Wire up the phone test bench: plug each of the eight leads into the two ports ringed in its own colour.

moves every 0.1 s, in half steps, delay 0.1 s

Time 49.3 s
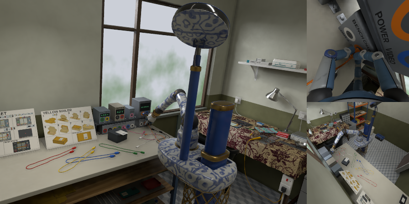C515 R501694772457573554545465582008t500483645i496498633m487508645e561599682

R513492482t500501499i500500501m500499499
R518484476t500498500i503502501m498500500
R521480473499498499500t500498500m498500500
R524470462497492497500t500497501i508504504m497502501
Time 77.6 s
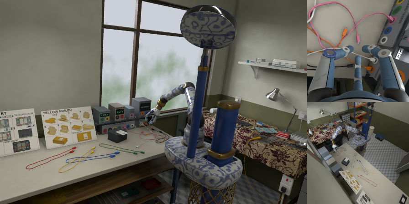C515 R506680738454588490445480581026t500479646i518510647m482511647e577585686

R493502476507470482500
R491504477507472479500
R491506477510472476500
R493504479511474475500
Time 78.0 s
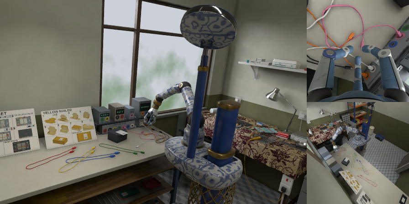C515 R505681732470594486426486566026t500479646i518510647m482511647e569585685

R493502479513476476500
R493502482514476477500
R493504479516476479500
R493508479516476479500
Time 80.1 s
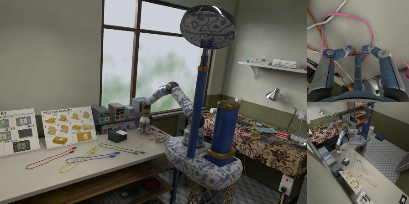C515 R497697719502600501409501541026t500479646i518510647m482511647e545586676

R497518500
R501514504t500497500i502502500m497501500
R506508506t500492500i507505500m492504500
R508502508t500488500i510507500m489506500
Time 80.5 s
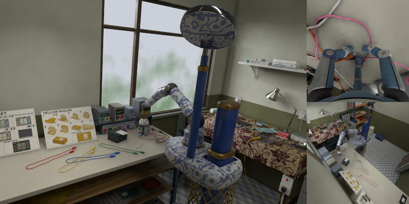C515 R496701718502600501409501541026t500479646i518510647m482511647e543588677

R510500510t500491500i509505500
R509500511
R509500511i504502500
R510500510
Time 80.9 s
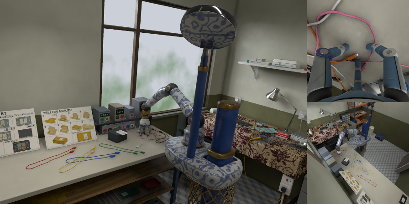C515 R498702720501600501409501541049t500467646i528516647m472516647e544589678

R513500510i501501500
R513498510
R510490507m499500500
R506482506t500502500i498499500m502498500
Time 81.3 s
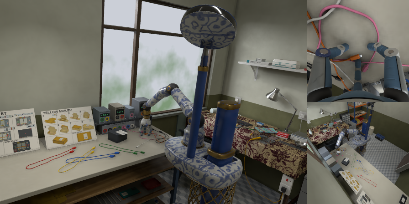C515 R500701723501600501409501541052t500467646i530517647m472517647e546589679

R504474504t500508500i493496500m507496500
R503472503t500512500i490494500m510494500
R501472501t500510500i490494500m505497500
R503472500t500505500i495498500m505497500
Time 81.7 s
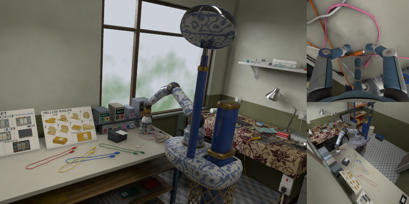C515 R501697724502600501409501541039t500474647i525514647m477513647e547586678

R503474500t500501500m502499500
R501478501t500504499i495497498m507496498
R500488500t500501500i498499500m502499500
R500496500t500503499i496497498m504498498
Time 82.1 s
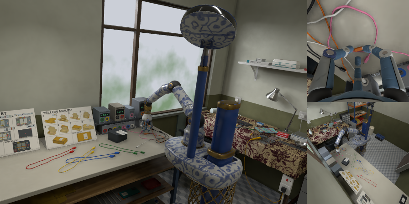C515 R502691724502600501409501541027t500479646i519511646m482510647e549583677

Rt500499501i501500501m498501501
hold
hold
Rt500499500
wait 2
R504506510503500497500
R509514520506500494500
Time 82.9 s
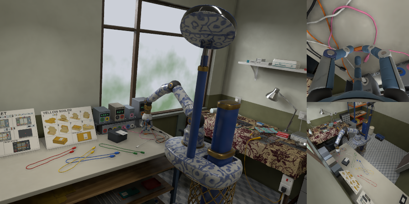C515 R502691724502600501409501541026t500479647i518510647m482510647e549583677

R511520525507500490500
R511520525507500490500
R509520520507500493500
R506518514
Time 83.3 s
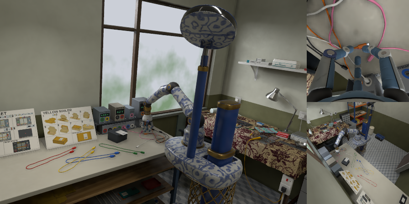C515 R504695729508600505409505542026t500479647i518510647m482510647e546587677

R501518507503500497500
R501516501
R500508500
hold
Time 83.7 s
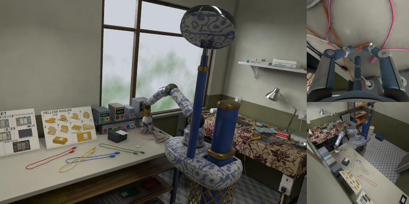C515 R505698731510599507409506542026t500479647i518510647m482510647e544590678

hold
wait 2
R501502499
hold
R500502497
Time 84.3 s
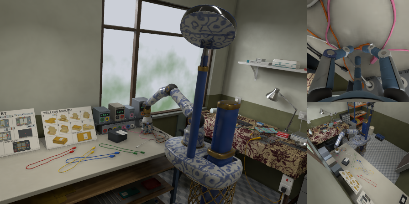C515 R505699731510599507409506542026t500479647i518510647m482510647e544590678

R501502496
R501502493
R503500492
R503500489
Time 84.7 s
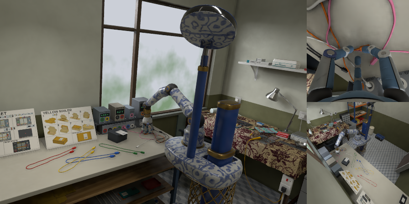C515 R505699729510599507409506542025t500479647i517510646m482510647e544589678

R503502486
R503502486
R504502484i502501501
R504500484
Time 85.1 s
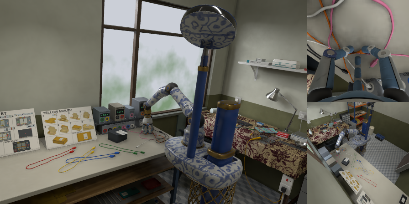C515 R506699727510599507409506542025t500479647i517510646m482510647e544587677

R503500486
R501500490
R501502493
R501502493i499500500
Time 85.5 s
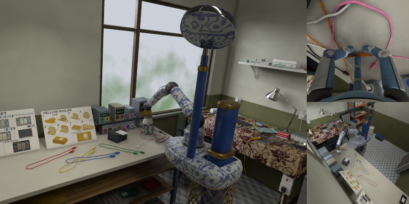C515 R506700724510599507409506542026t500479647i519511647m482510647e544586676

hold
hold
Rm501500499
hold
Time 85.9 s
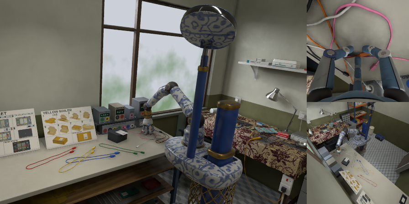C515 R506700723510599507409506542026t500479647i518511647m481510647e544585675

hold
R500490500
R499480499
R496474496497496503500
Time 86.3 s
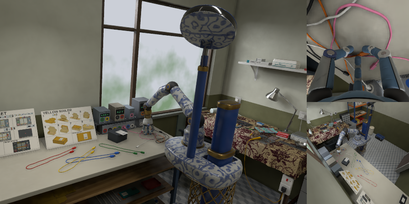C515 R506699723510599507409506542025t500479647i518511647m482510646e544585675

R492474494496494507500
R487474490494492508500
R483474489492492508500
R486480492493492507500
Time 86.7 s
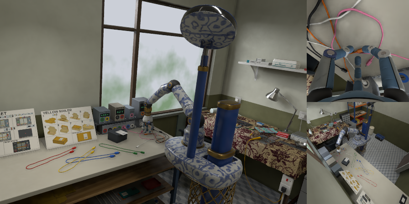C515 R504694722506600505408503538025t500479647i518511647m482510646e547581675

R492486494494494506500
R494492494
hold
hold
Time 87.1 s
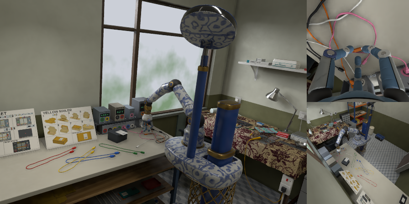C515 R502690720502600501406501534025t500479647i518511647m482510646e549580675

hold
R499502513500504500500t500499500i501500500m499501501
R494502523500510503500
R494502525500512503500
R496502524500510500500m499500500
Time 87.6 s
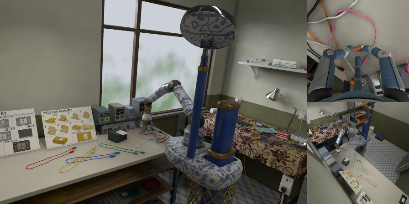C515 R502691722502600501407501536026t500479647i518511647m482511647e549582676

R497502514
hold
hold
R500498500
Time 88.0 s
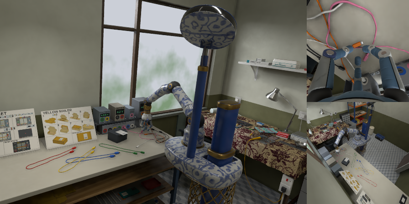C515 R501691726501600501409501541028t500478647i518511647m481511647e548584677

hold
hold
R500510500
R501522501500502500500
R501528501
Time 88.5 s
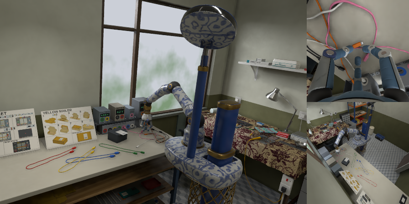C515 R501692726501600501409501541028t500478647i518511647m481511647e548585677

R501528501
R500524500
R500522500
R500516500
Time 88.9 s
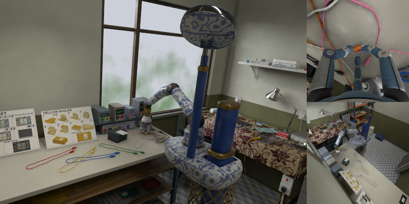C515 R501698726501600501409501542028t500478647i518511647m481511647e547588679

R500512500
R500512500
R500512500
hold
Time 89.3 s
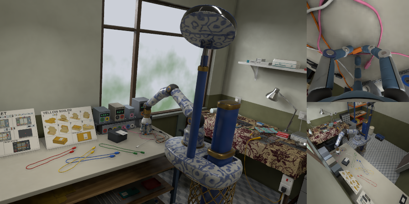C515 R501701726501600501409501542028t500478647i518511647m481511647e546590680

hold
Ri501501500
hold
hold
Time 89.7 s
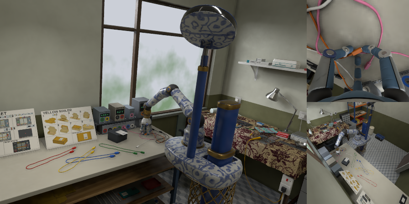C515 R501702726501600501409501542028t500478647i518511647m481511647e546591680

R501502499t500505500m504498500
Rt500504498i496497498m504497498
R500504500t500505498i493495497m507496497
Ri494496498m504498498
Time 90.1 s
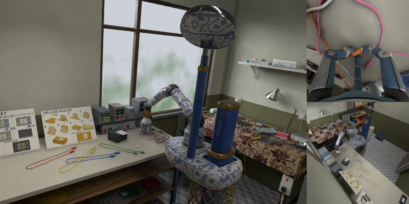C515 R501702726501600501409501542024t500481646i518511646m483510646e546591680

Rt500501500i497498500m502499500
R501500501499502501500
R501498501492502511500
R504498501484500524500t500501500i499499500
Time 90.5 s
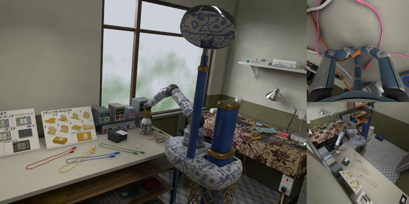C515 R501702726501600500409500542017t500483645i514508645m487508645e546591680

R506498503482500530500t500502500i498499500m501499500
R504498504479500530500i497499499m502499499
R503498503479500530500t500503499i497498498m503498498
R503498503480500531500t500504499i496498498m505497498
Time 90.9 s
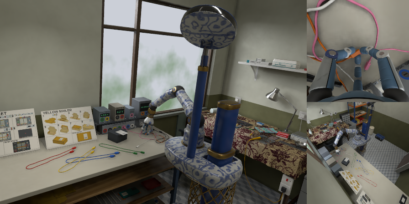C515 R501701726480597486411488543015t500484646i513507645m487508645e558594686

R506500503479500533500
R504500504477500531500
R504500504479500530500
R503500503479500530500i498499500
